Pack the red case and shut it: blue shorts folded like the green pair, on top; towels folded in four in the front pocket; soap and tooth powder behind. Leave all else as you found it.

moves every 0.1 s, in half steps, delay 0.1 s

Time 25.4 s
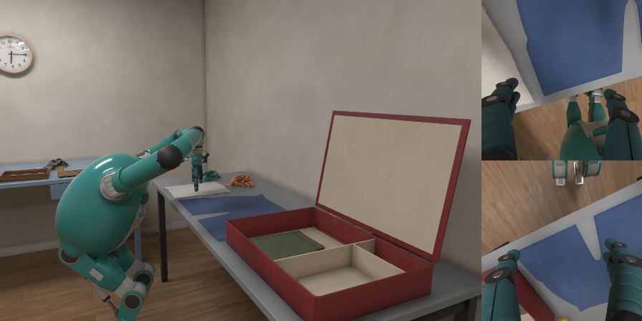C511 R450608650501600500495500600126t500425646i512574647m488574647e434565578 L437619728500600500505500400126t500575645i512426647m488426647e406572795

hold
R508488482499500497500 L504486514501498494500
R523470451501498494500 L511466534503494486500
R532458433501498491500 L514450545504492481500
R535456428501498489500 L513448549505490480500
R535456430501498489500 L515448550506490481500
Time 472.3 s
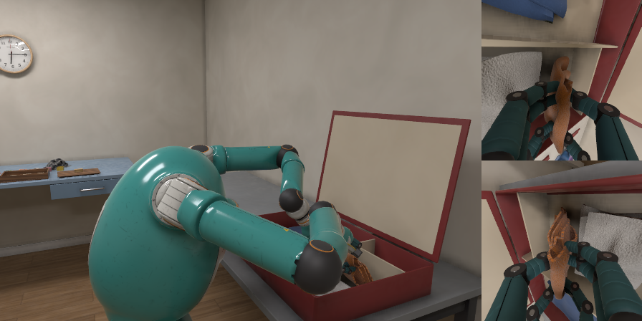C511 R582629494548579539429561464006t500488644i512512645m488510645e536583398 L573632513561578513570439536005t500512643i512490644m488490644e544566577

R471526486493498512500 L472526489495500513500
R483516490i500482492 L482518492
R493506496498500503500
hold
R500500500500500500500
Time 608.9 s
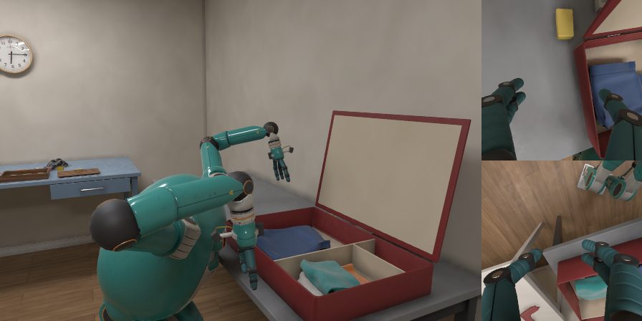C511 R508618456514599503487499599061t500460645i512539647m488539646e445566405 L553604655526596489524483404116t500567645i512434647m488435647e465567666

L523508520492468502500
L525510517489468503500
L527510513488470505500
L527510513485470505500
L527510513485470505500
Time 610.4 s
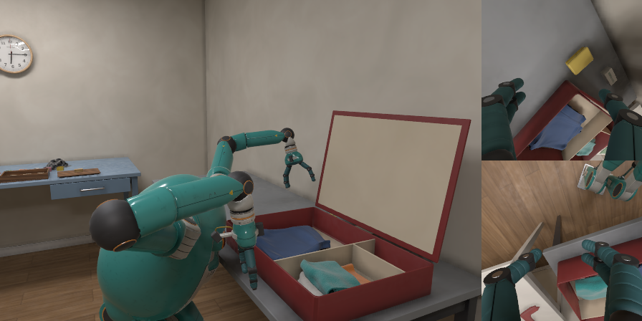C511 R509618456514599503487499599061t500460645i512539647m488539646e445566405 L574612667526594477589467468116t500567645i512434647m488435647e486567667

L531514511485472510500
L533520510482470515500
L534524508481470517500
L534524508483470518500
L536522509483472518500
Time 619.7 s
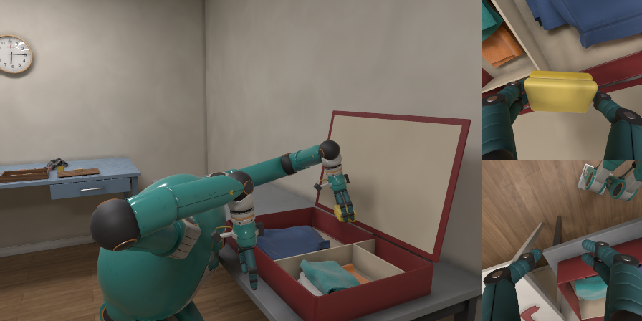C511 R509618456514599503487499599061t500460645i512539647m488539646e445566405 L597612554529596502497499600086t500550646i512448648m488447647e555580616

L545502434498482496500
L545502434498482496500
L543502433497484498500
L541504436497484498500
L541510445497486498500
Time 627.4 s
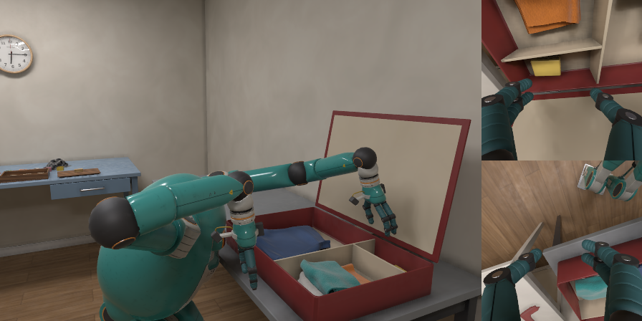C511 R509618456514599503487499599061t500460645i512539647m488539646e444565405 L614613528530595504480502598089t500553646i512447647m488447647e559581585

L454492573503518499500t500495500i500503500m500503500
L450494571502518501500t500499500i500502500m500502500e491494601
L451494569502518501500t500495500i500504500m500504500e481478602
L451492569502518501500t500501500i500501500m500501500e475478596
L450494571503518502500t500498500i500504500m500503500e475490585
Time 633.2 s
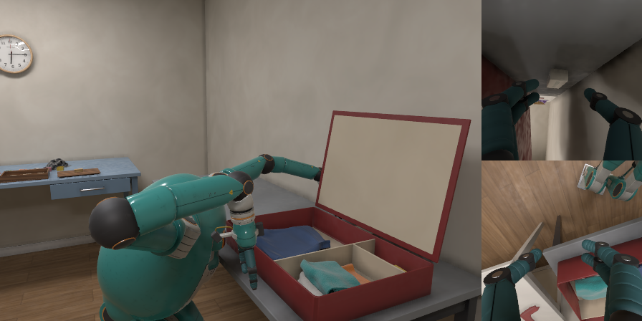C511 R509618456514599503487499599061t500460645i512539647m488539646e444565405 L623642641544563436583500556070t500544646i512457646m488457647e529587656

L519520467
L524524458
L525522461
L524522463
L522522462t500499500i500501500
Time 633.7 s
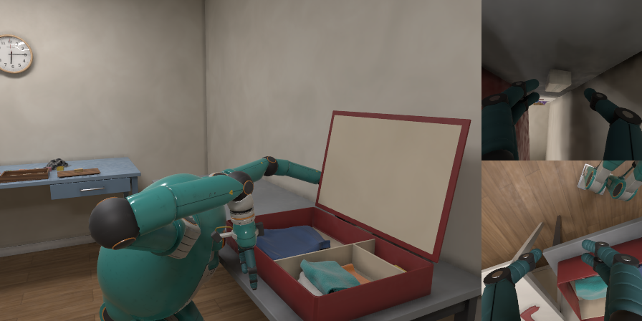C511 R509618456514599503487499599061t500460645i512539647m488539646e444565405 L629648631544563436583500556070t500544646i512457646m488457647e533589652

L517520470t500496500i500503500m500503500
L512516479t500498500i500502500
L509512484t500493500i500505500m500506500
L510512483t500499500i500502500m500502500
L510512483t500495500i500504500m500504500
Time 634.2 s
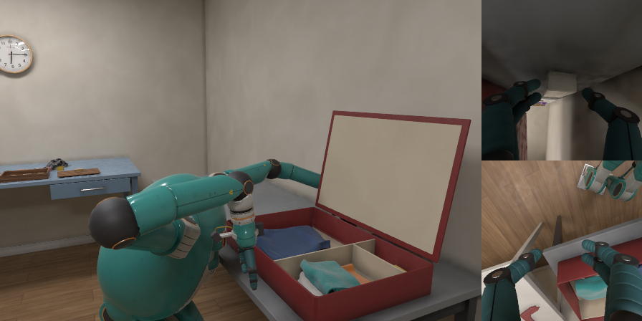C511 R509618456514599503487499599061t500460645i512539647m488539646e444565405 L632652624544563436583500556060t500539646i512461647m488461647e537592650

L509512484t500502500i500499500m500499500
Li500499500m500499500
L501502498i500499500
L500500500t500501500
Lt500497500i500502500m500502500
Lt500490498i500507499m500507499
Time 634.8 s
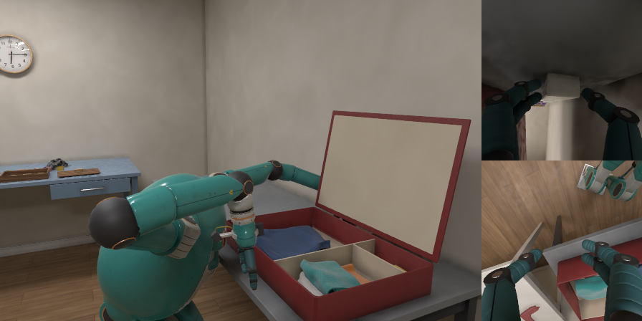C511 R509618456514599503487499599061t500460645i512539647m488539646e444565405 L633654622544563436583500556061t500540646i512461647m488461647e538593649

Lt500497500i500503500m500503500
Lt500489498i500509499m500509499
Lt500486497i500512498m500513498
Lt500485497i500513498m500513498
Lt500483495i500513497m500517496
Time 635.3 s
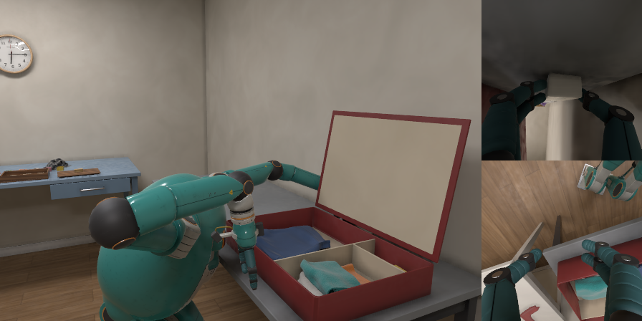C511 R509618456514599503487499599061t500460645i512539647m488539646e444565405 L633654622544563436583500556041t500529644i512472645m488469646e538593649

Lt500486496i500510498m500514497
Lt500484495i500512497m500516496
Lt500483495
Lt500481495i500515497m500519496
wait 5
L496492507
L493484512
L493480517
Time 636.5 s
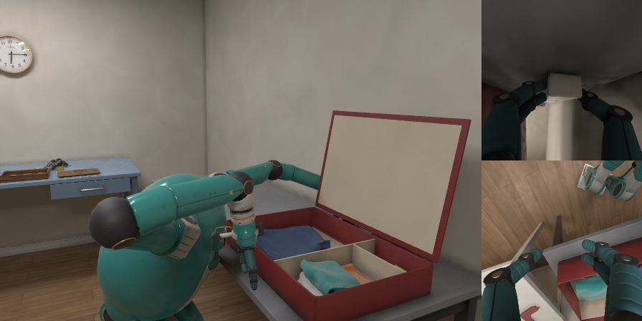C511 R509618456514599503487499599061t500460645i512539647m488539646e444565405 L633652624544563436582500557041t500529645i512472646m488470647e537592649

L492480518
L482482531
L471482546
L467484553
L467484553
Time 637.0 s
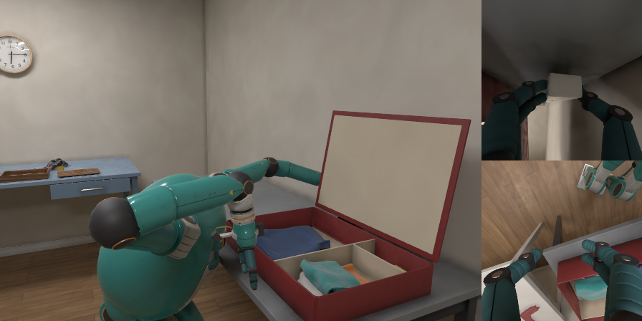C511 R509618456514599503487499599061t500460645i512539647m488539646e444565405 L627648633544563436583500556041t500529645i512472646m488470647e532589654

L467484553
L466484555
L466484555
L465484554
L460480551502500501500
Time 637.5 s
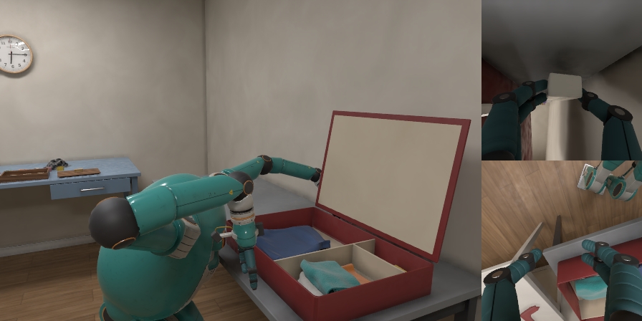C511 R509618456514599503487499599061t500460645i512539647m488539646e444565405 L618643648544563436582500557041t500529645i512472646m488470647e525588658

L454476552503500502500
L451472553505500503500
L450474552505500503500
L449474549505500503500
L450474552505500503500
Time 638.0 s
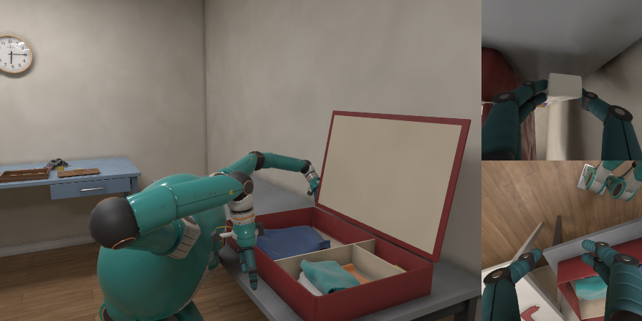C511 R509618456514599503487499599061t500460645i512539647m488539646e444565405 L606636662543567439582499557041t500529645i512472646m488470647e516583664

L450474552505500503500
L453476547503500502500
L471486530
L490496510502500501500
hold
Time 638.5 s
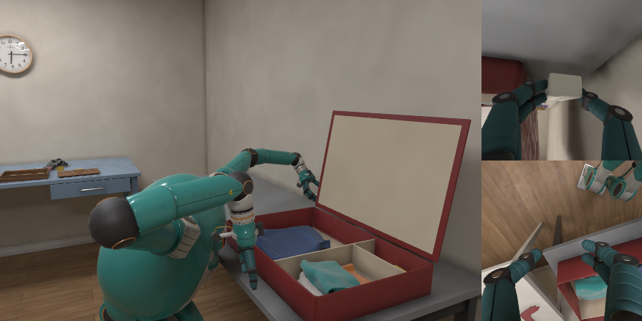C511 R508618456514599503487499599061t500460645i512539647m488539646e444565405 L596632672542569441582499557041t500529645i512472646m488470647e510581666

hold
L475480499503498502500
L451460497509496505500
L439450497510494506500e416482519
L440454496509494508500e423490514
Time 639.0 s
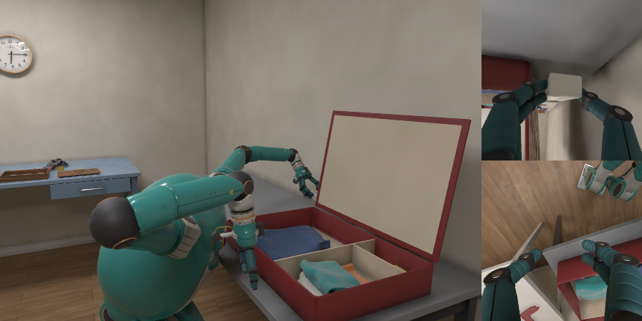C511 R508618456514599503487499599061t500460645i512539647m488539646e444565405 L588625672541574447581497559041t500529645i512472646m488470647e498577669

L440456496509496508500e428494509
L440454491511496509500e435488504
L446458465511496509500
L451462437508496509500
L453464425507496511500
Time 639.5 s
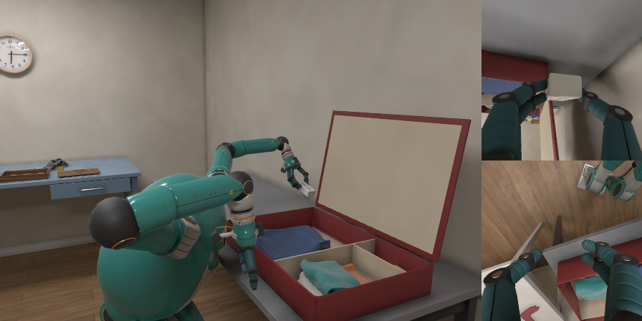C511 R508618456514599503487499599061t500460645i512539647m488539646e444565405 L573613665538581456578497563041t500529645i512472646m488470647e479574670

L451466424507498511500
L451466424507498511500e460490493
L457466422507496511500e473492494
L486476420507496511500e502490497
L516492415508498509500e535488499
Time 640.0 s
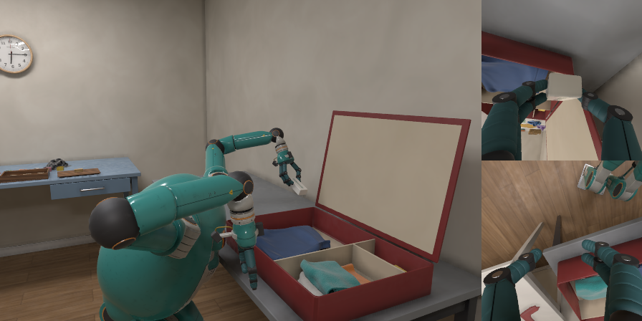C511 R508618456514599503487499599061t500460645i512539647m488539646e444565405 L562605644532588465575499566041t500529645i512472646m488470647e471570668

L532498412507498508500e556492502
L535498411505496507500e566498501
L534496413507496508500
L534498413508496507500
L534498413508496507500
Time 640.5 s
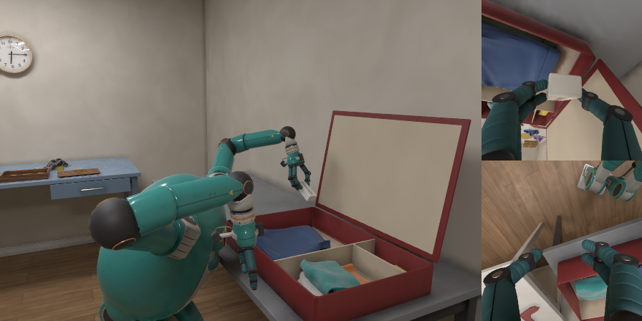C511 R508618456514599503487499599061t500460645i512539647m488539646e444565405 L571605620527592473573499568041t500529645i512472646m488470647e490570668

L532498412508496507500
L532496412508496507500
L534498413508496507500
L535498411507496508500e616524451
L534498413507496508500
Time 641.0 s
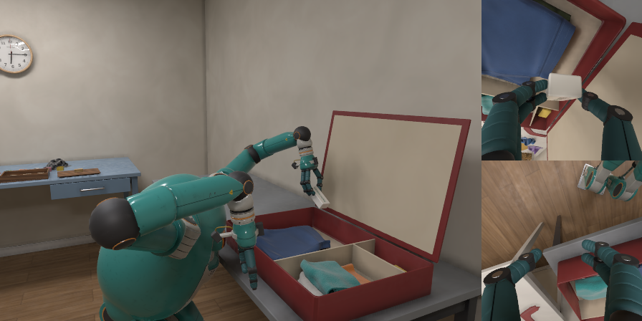C511 R509618456514599503487499599061t500460645i512539647m488539646e444565405 L579604597521596480571499571041t500529645i512472646m488470647e521578659

L539498419508494507500
L544504426509492505500
L547504430507492504500
L549504431507492504500
L549504431507492504500e555484421
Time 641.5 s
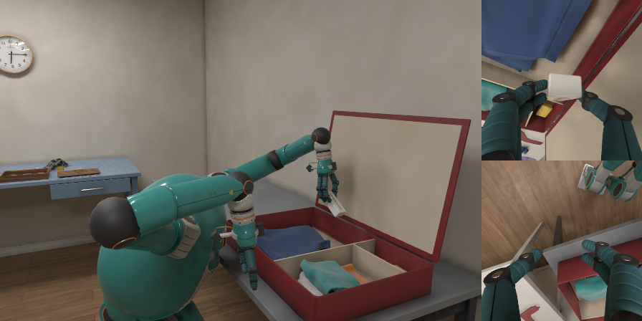C511 R509618456514599503487499599061t500460645i512539647m488539646e444565405 L591605576517598489566498575041t500529645i512472646m488470647e544580639

L547504430507492504500e546478420
L547502430507492504500e539472416
L549504431507492504500e535474411
L549504431507492504500e530480407
L547508430507492504500e526484402
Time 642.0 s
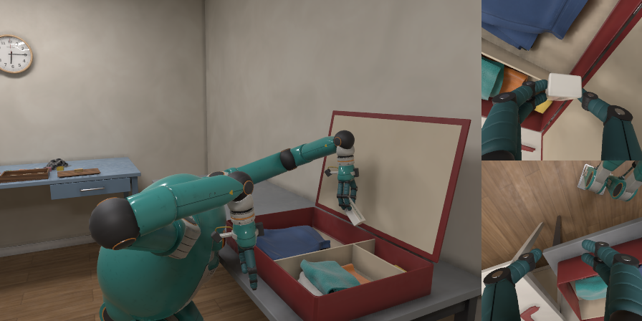C511 R509618456514599503487499599061t500460645i512539647m488539646e444565405 L604606558512599497560495580041t500529645i512472646m488470647e554574615

L544522440507494504500e518490411
L542536450504496505500e515502421
L541546457504494505500e511512424
L537544459503494502500
L521526475502498501500
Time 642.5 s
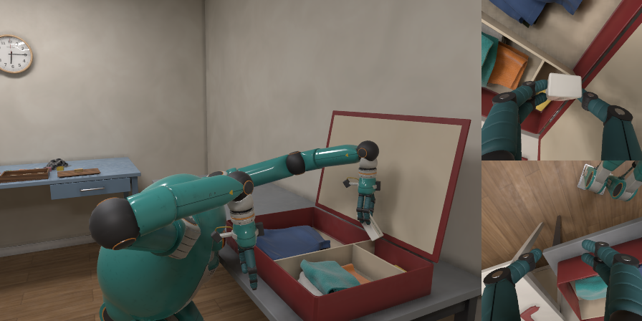C511 R509618456514599503487499599061t500460645i512539647m488539646e444565405 L615616544507600503556494583041t500529645i512472646m488470647e557575592

L507508492
hold
hold
L503520499
L507542500
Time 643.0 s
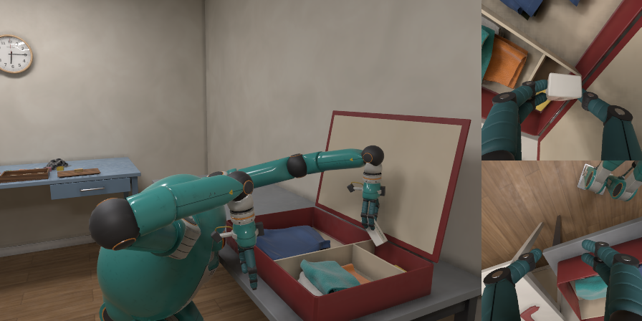C511 R508618456514599503487499599061t500460645i512539647m488539646e444565405 L616618543507600503556494582041t500529645i512472646m488470647e558576590

L509552501
L507550500
L504542498
L502532497
L501528498
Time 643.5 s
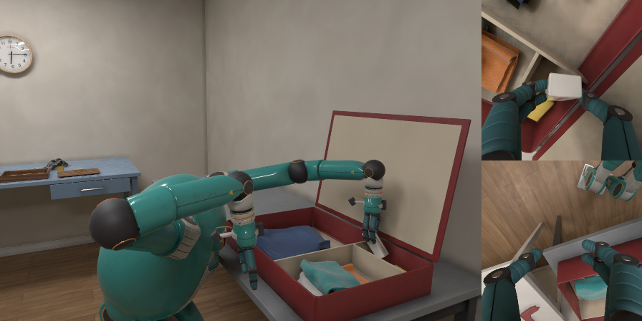C511 R509618456514599503487499599061t500460645i512539647m488539646e444565405 L617630542507600503556494582041t500529645i512472646m488470647e559582592

L501526498
L503520495
L503514490
L506512490
L506510490
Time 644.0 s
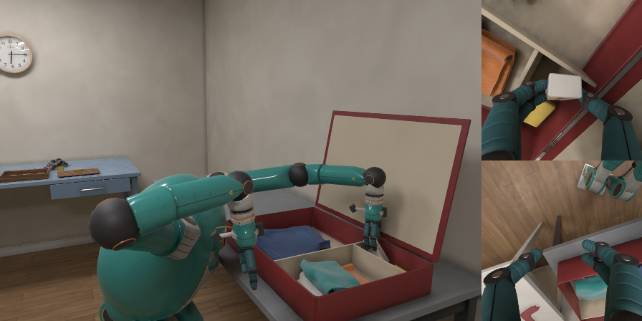C511 R509618456514599503487499599061t500460645i512539647m488539646e444565405 L618635540507600503556494582041t500528645i512472646m488470647e559585590

L507506488
L507502488
L505500487
L505500487
L505500487
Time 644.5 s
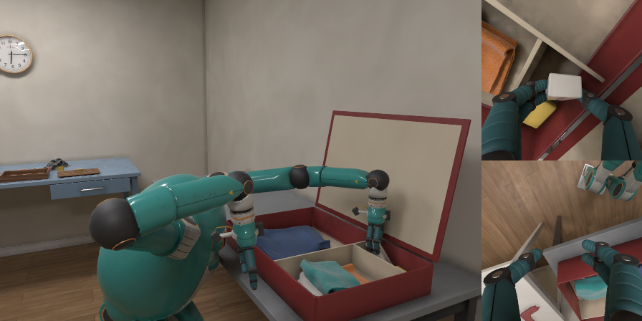C511 R509618456514599503487499599061t500460645i512539647m488539646e444565405 L619636537507600503556494582041t500529645i512472646m488470647e559585585

L506500485
L508500486
L507500488
L507500488
L505500487
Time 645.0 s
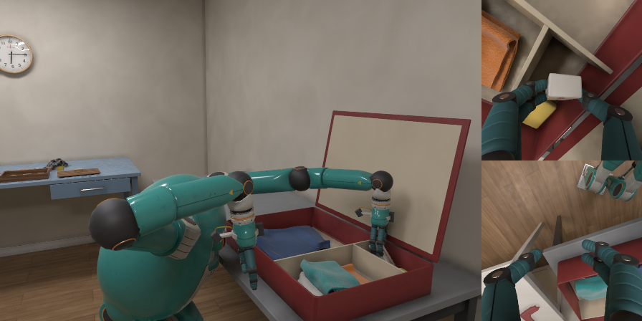C511 R509618456514599503487499599061t500460645i512539647m488539646e444565405 L621637534507600503556494582041t500529645i512472646m488470647e558586578

L502502492
L502504497
L502504501
L500504500
hold
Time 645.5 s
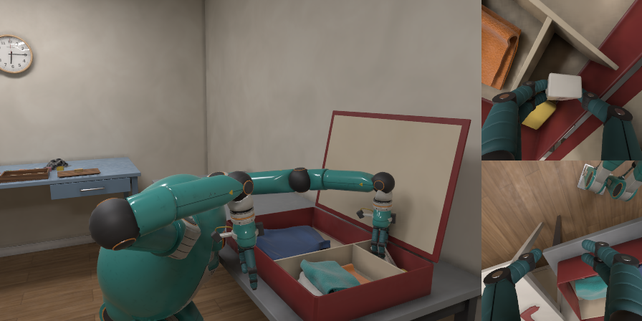C511 R509618456514599503487499599061t500460645i512539647m488539646e444565405 L621638533507600503556494582041t500529645i512472646m488470647e558586576

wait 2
L500502500
L500504500
hold
Lt500485496i500511497m500514496
Lt500495499i500504499m500505499
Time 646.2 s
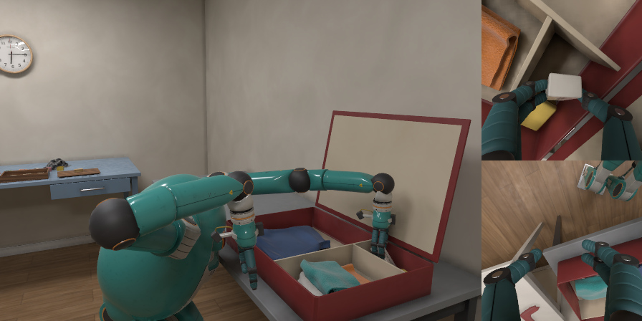C511 R508618456514599503487499599061t500460645i512539647m488539646e444565405 L621638533507600503556493582041t500529645i512472646m488470647e558586577

Lt500501500i500499500m500499500
hold
hold
Lt500501500i500500499m500500499
Lt500502500i500499500m500499500
hold
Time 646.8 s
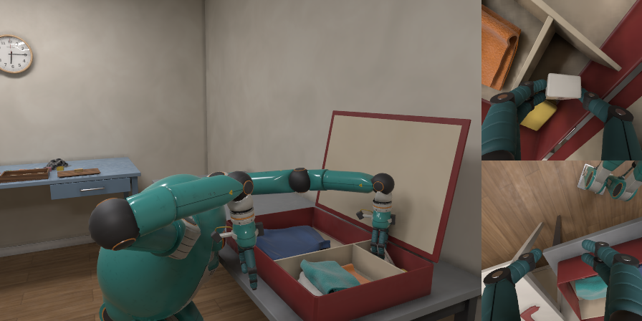C511 R508618456514599503487499599061t500460645i512539647m488539646e444565405 L621638533507600503556493582045t500530645i512470646m488467647e558586577

Lt500503500i500499500m500499500
R500500500 Lt500504500
hold
Lt500504500
Lt500504500
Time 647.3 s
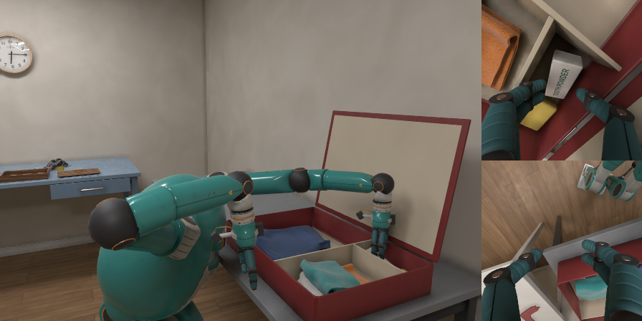C511 R508618456514599503487499599061t500460645i512539647m488539646e444565405 L621638532507600503556494582047t500531645i512469646m488466647e558586577

hold
Lt500505500
L502498504
L502488504
L500476504t500504501
L499472502
L496470502t500500501
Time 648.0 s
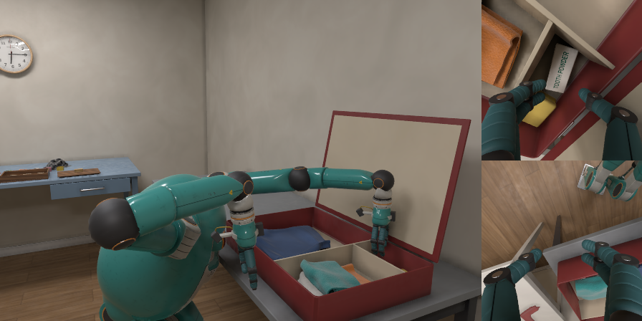C511 R509618456514599503487499599061t500460645i512539647m488539646e444565405 L621634533507600503556493583051t500535645i512469646m488466647e558584576

L486462508498502499500t500499500i500499500m500501500
L477452517498506496500t500498500
L474450522496508495500
L472450521494506494500i500499501
L472450521494506494500
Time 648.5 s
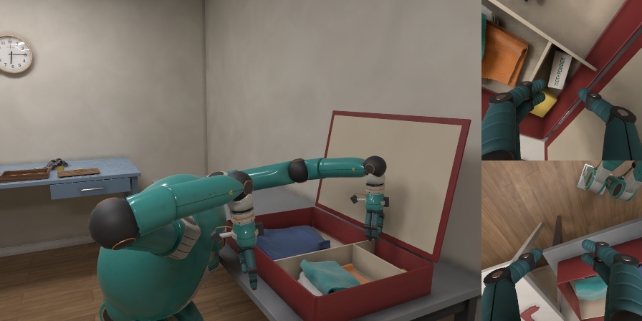C511 R508618456514599503487499599061t500460645i512539647m488539646e444565405 L616622537511599499560494580050t500534645i512468646m488467647e558578590

L473454519496508495500
L484470512
L495490504
hold
hold
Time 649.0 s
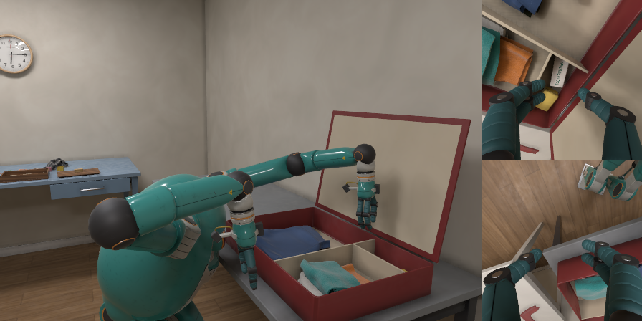C511 R508618456514599503487499599061t500460645i512539647m488539646e444565405 L612615540513599497562494578050t500534645i512467647m488467647e557575597

hold
hold
R500496500e499490502 L500496500e499498502
R500486500e495478504 L500482500e498488499
R500470500e495466504 L498466499498500499500e497474498
R500456500e496460502 L498454499e493464496
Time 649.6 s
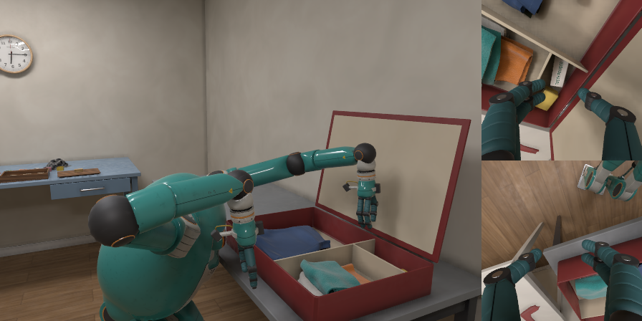C511 R508615456514599503487499599061t500460645i512539647m488539646e444561406 L612613540513599497562494578050t500534645i512467647m488467647e557572596

R500446500e498460499 L498442499e492454491
R497450501501500498500e499464497 L500448500501500498500e492456491
R497454501e500462496 L500452500e491454495
R500458500498500499500e504458498 L500456500e490454494
R500460500e506462497 L500458500e490454494
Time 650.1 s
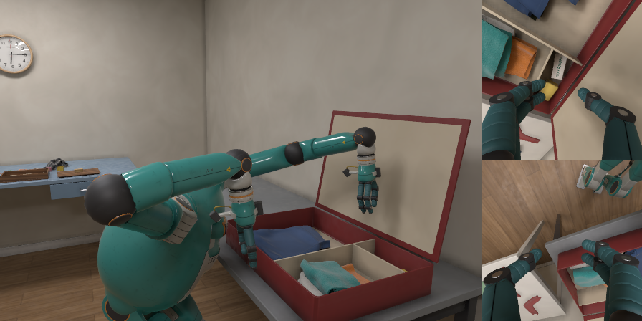C511 R508602456515599503487499599061t500460645i512539647m488539646e443550405 L612598539515599496562494578050t500534645i512467647m488467647e554560594

R500460500e506468494 L500460500e488458493
R500460500e507470492 L500458500e487456490
R500462500e508472491 L498460499e487456490
R500464500e513478489 L500464500e485458489
R500468500e518488485 L500474500e484462484
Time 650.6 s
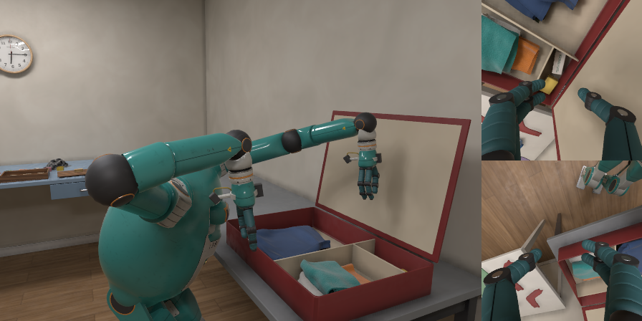C511 R508591456515599503487499599061t500460645i512539647m488539646e446542403 L612587540515599496562494578050t500534645i512467647m488467647e551548591

R503478499501500503500e523496483 L503486499e481466480
R503496499e523510488 L503502499501500503500
Re513514494 L503512499
hold
L500488500
